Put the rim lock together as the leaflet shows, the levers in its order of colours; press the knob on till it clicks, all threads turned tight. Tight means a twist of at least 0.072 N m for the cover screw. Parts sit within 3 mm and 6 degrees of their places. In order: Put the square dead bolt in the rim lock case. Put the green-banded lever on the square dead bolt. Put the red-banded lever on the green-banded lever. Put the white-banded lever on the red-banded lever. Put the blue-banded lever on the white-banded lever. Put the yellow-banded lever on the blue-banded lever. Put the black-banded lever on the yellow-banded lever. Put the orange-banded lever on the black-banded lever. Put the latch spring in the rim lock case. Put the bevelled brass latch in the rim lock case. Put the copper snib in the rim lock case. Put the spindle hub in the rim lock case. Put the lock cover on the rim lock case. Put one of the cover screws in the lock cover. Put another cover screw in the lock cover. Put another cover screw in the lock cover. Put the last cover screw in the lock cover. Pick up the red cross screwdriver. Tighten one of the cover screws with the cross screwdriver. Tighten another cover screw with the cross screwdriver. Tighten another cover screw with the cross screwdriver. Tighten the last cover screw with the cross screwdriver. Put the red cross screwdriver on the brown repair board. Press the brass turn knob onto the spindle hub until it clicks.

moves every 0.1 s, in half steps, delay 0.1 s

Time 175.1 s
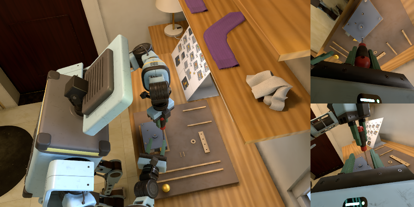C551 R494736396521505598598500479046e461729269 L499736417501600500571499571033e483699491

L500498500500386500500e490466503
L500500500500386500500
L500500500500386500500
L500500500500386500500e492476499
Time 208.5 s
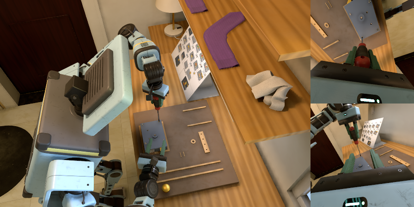C551 R494736396521505598598500479046e461729269 L494736446501600501409500540033e466690517

L498498500500392498500
L498498498500392498500
L500500498500388500500
L500500498498386500500
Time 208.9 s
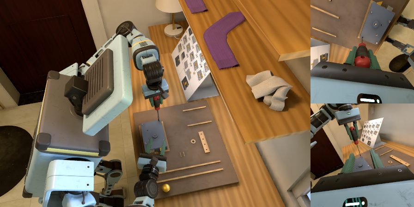C551 R494736396521505598598500479046e461729269 L494736445501600501409502460033e464686516

L500500500498386500500e490478497
L500500500498386500500
L500498498500384500500
L500500498500384500500e489472493
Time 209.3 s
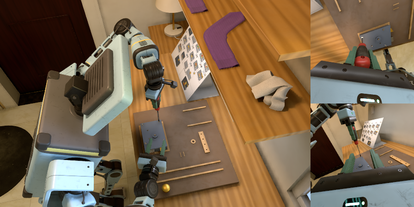C551 R494736396521505598598500479046e461729269 L494736445501600501472501404033e462682516

L500500500500386500500
L500498500500386498500
L502498500500388498500e489474493
L500504500498424500500
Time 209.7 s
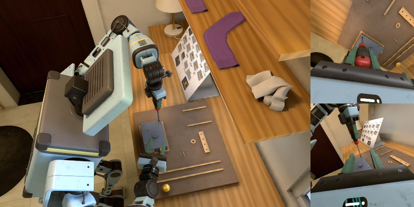C551 R494736396521505598598500479046e461729269 L494736445501600501555500417033e460676514

L500510500498470500500
L500510500500494500500e506512503
hold
hold
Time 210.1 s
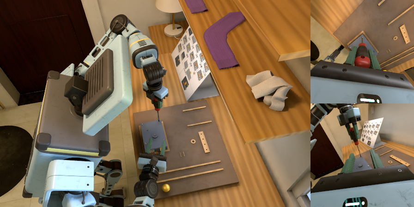C551 R494736396521505598598500479046e461729269 L494737445501600501574500432033e460675514

hold
L500504500500536500500e513530509
L500504500500574500500
L500504502500598502500
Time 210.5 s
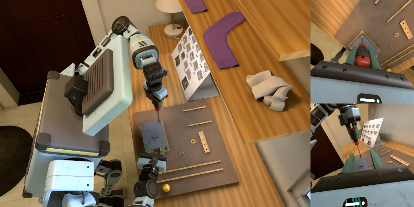C551 R494736396521505598598500479046e461729269 L494737445501600501560500420033e461678514

L500504502500612502500
L500504502500620500500e509528507
L500504502500620500500
L500504502500614502500e508522503
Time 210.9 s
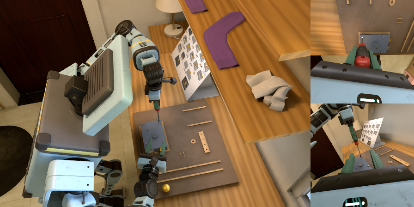C551 R494736396521505598598500479046e461729269 L494737445501600501481501402033e463684516

L500504502502608502500e506514501
L500504502502608500500e504510500
L500504502502616500500
L502504502502620500500e508522503
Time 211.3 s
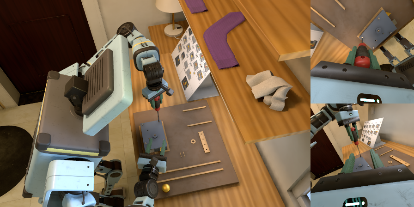C551 R494736396521505598598500479046e461729269 L494737445501600501415501447033e465688517

L502504502502620502500
L502504502502620500500e508520499
L502504502502620500500
L502504502502620500500e508518497
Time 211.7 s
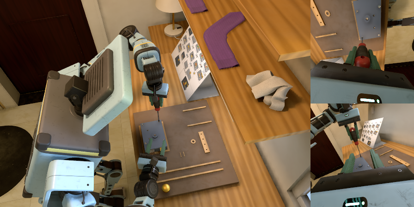C551 R494736396521505598598500479046e461729269 L494737445501600500406501534033e466692517

L502504502502620500500
L502504500502620500500
L502504500502620500500e508520497
L502504500502620500500
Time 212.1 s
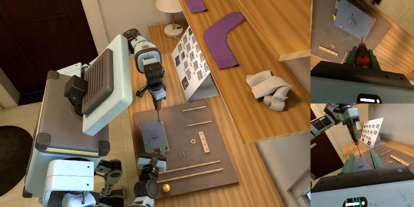C551 R494736396521505598598500479046e461729269 L494737445501600501467500594033e468697516

L502504500500622500500e506520499
L502504500500620500500
L502504500500618500500e504518500
L500500500500586500500
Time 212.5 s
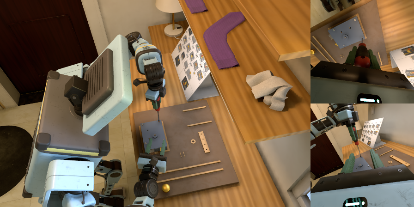C551 R494736396521505598598500479046e461729269 L494737445500600501553499585033e470701516

L500494500
L500492500500478498500
L500494502500428498500
L500498502500400500500
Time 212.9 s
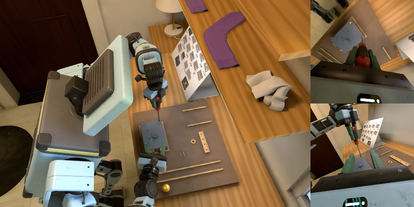C551 R494736396521505598598500479046e461730269 L495736445501600501561498579033e470701515

L500498502498390500500
L500500500498386500500
L500500500500384500500
L500500502500386500500e494482501
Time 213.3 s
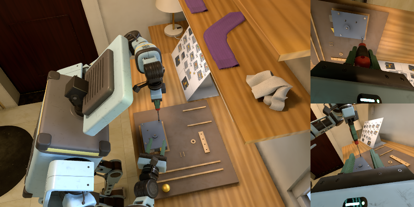C551 R494736396521505598598500479046e461730269 L494736445501600500482500598033e469699516

L500500502500386498500
L498500500500386498500e492478503
L498500500500386500500
L500498500498386500500e492480501
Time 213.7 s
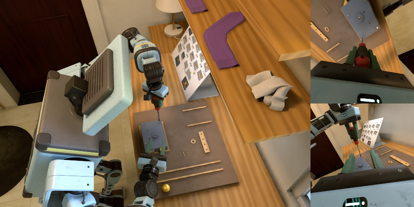C551 R494736396521505598598500479046e461729269 L494736446501600501414501550033e468695517

L500498500498384500500
L498498500500384500500e492476499
L498500500500386500500
L500500498498386500500
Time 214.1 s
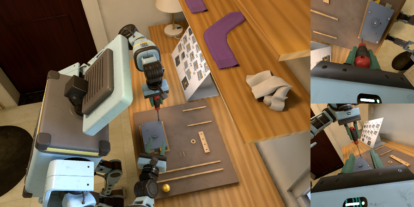C551 R494736396521505598598500479046e461729269 L494736446501600501406501466033e466691517

L500500498498384500500e490476497
L500498498500384500500
L500498498500386500500
L500500498500386498500e490474497
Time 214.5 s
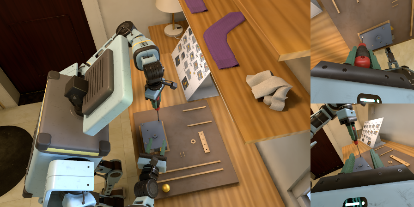C551 R494736396521505598598500479046e461730269 L494736445501600501466501406033e464686516

L500500500500384500500
L500498500498384500500
L502500500498386500500e488474495
L502502500500412498500
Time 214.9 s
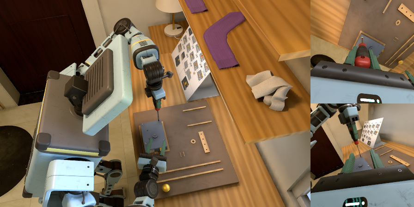C551 R494736396521505598598500479046e461729269 L494736445501600501550500414033e462681515

L500508500500458500500
L500510500500488500500
L500506500
hold
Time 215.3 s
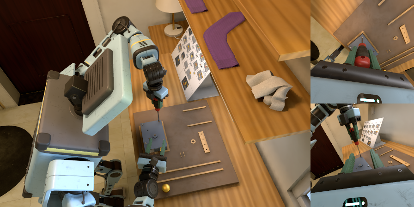C551 R494736396521505598598500479046e461729269 L494737445501600501574500432033e461678515

hold
hold
L500504500500536500500
L500504500500574500500
L500504502500600500500e508522505
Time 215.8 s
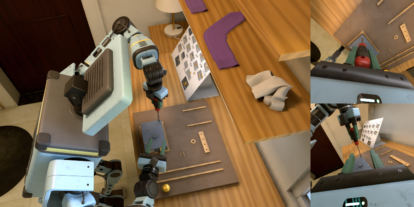C551 R494736396521505598598500479046e461729269 L494737445501600501567500425033e462679515

L500504502500614502500
L500504502500618502500e510526505
L500504502500620500500
L500504502502620500500
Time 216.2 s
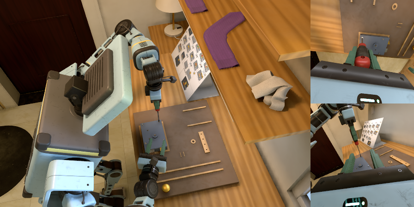C551 R494736396521505598598500479046e461729269 L494737445501600501492501400033e463684516

L500504502502620500500e510524501
L502504502502620502500
L502504502502620502500e508520501
L502504502502620500500
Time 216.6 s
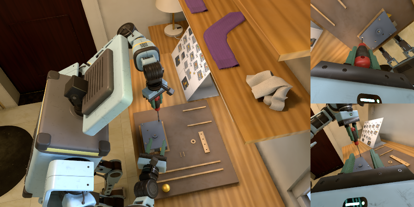C551 R494736396521505598598500479046e461729269 L494737445501600500417501444033e465689517

L500504502502620500500
L502504502502622500500e508520499
L502504502502622500500
L502504502502620500500
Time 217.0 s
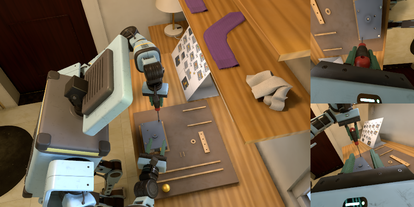C551 R494736396521505598598500479046e461729269 L494737445501600500405501530033e467694517

L502504500502620500500e509516495
L502504500502620500500
L502504500502620500500
L502504502500620500500e506522499
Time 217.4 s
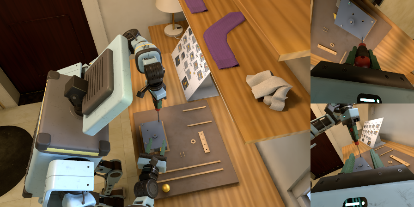C551 R494736396521505598598500479046e461729269 L494737445500600501463500593033e469698516

L502504502500620500500
L500504500500620498500e504516498
L500504500502612498500
L502498500502572500500e502500496
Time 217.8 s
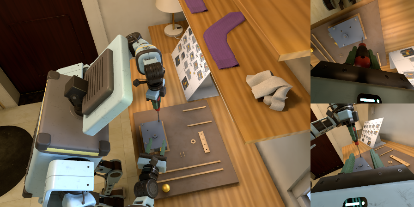C551 R494736396521505598598500479046e461729269 L494737445501600500549499587033e470702516

L502492500500520500500e494480503
L500492502500456498500e490466503
L500496502500408498500e489472505
L500498500498390500500
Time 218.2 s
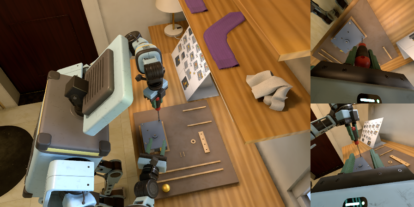C551 R494736396521505598598500479046e461729269 L495736445501600501563499578033e469699516

L500500500498386500500e492478501
L500498502500386500500
L498498502500386500500
L500500500500386500500e492480501
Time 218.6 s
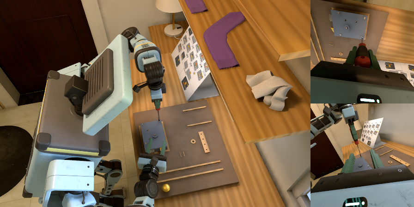C551 R494736396521505598598500479046e461729269 L495736445501600501483499598033e467694517

L500500500500386500500
L500498500500384498500
L498498500500384498500e490476501
L498500500500388500500
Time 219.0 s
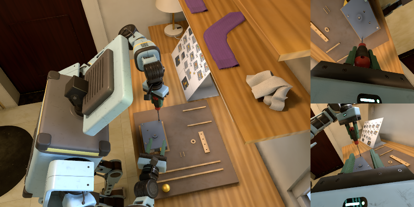C551 R494736396521505598598500479046e461729269 L495736446501600501413500550033e466690517

L500500500498394500500
L500500500498392500500
L498498500500388500500
L498498498500386500500
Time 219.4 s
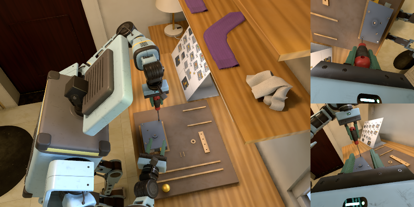C551 R494736396521505598598500479046e461729269 L494736446501600501405501469033e464686517

L500500498500386500500e490476499
L500500498500386500500
L500498498500386498500
L500500500498384498500e488476495
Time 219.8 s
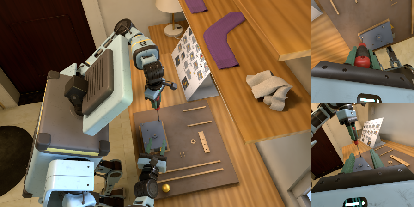C551 R494736396521505598598500479046e461729269 L494736445500600501461501408033e463682516

L500500500498384500500
L502498500498386500500e487470493
L502500500500388500500
L500504498500424500500
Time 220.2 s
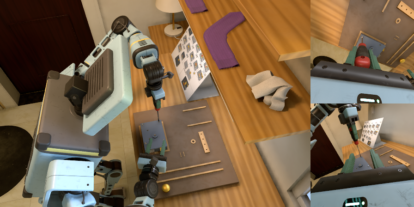C551 R494736396521505598598500479046e461729269 L494736445501600501546500411033e460676514

L500510498500470500500
L500508500e506512503
L500504500
hold
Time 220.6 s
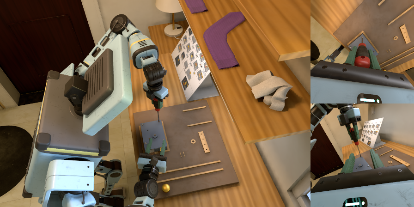C551 R494736396521505598598500479046e461729269 L494737445501600501573500432033e460675514

hold
L500504500500536500500e513532509
L500504502500574500500
L500506502500598500500
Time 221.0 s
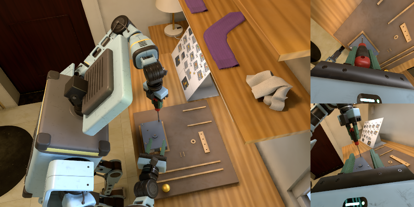C551 R494736396521505598598500479046e461729269 L494737445501600501566500425033e461678514

L500506502500612500500e509528507
L500506502500618500500
L500506502500620500500e510526503
L500506502502614502500
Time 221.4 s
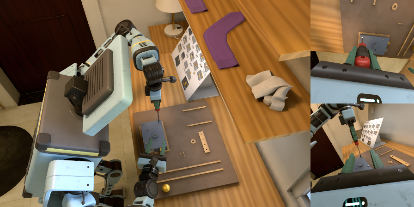C551 R494736396521505598598500479046e461729269 L494737445501600501493501400033e463685516

L500506502502608502500e508516499
L500506502500610500500e502510502
L500506502500616500500
L502506502502618500500e508520501
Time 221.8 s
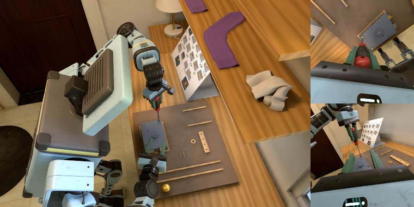C551 R494736396521505598598500479046e461729269 L494737445501600500421501439033e465688517

L502506502502620502500
L502506502502620500500
L502506502502620500500e508520499
L502506502502620500500
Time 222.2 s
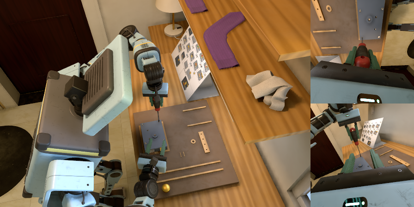C551 R494736396521505598598500479046e461729269 L494737445501600500403501523033e466693517

L502506502502620500500
L502506502502620500500e506518499
L502504500502620500500
L502506500502620500500
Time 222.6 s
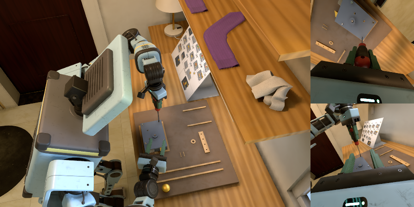C551 R494736396521505598598500479046e461729269 L494737445501600500457500590033e468697517

L502506500502620500500e506518499
L502506500500620500500
L500504500500620500500
L500500500500584500500e504512498
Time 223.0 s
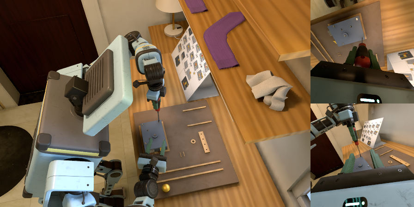C551 R494736396521505598598500479046e461730269 L494737445501600501544499590033e470701516

L502494500500536500500
L502492502500478498500
L500494502500428498500
L500498502500400500500
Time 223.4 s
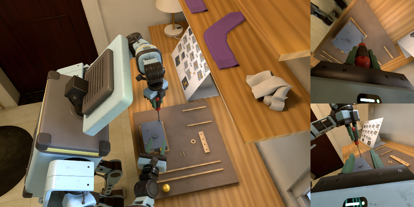C551 R494736396521505598598500479046e461729269 L495737445501600501567499574033e470701516

L500500500500390500500
L500500500500386498500
L498498502498386498500
L498498502498384500500e492480503
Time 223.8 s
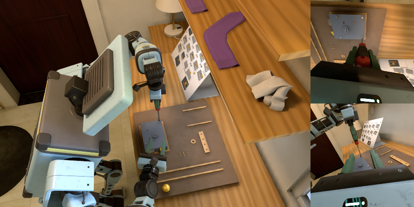C551 R494736396521505598598500479046e461729269 L495737445501600501493499600033e469699516

L500500502500384500500
L500500500500386500500
L498500500500386500500e492478501
L498500500498386500500
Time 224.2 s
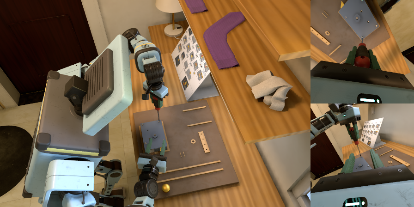C551 R494736396521505598598500479046e461729269 L494736446501600501419500559033e468696517

L500498500498384498500
L500498500500384500500e492476499
L498500498500386500500
L498500498500386500500
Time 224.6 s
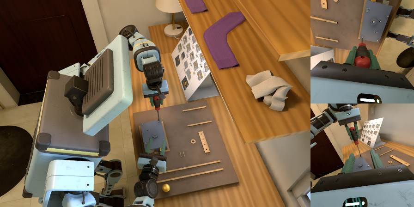C551 R494736396521505598598500479046e461729269 L494736446501600501403501476033e466691517

L500500500500386500500e490474497
L502498498498384498500
L500498498498384498500
L500500500500386500500e492478495
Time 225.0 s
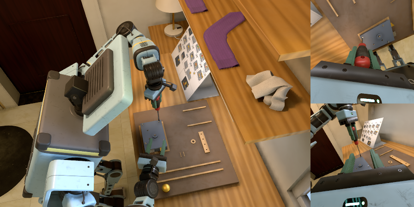C551 R494736396521505598598500479046e461729269 L494736445501600501456501410033e464686516

L500500500500386500500
L500498498498384500500e488474495
L500500498498386500500
L502502500500412500500
